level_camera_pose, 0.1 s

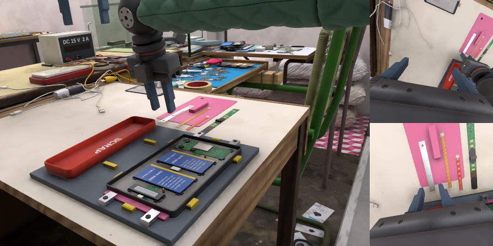R -64 214 651, 11 98 15, 82 0 -57, 36. L -236 18 741, 0 100 0, 88 0 -48, 110. Camera 253, -2 37 93, 100 6 0
R484554413511598515582500443036 L441505435500600500588500452110

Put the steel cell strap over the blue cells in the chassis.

R484553413511598515582500443023
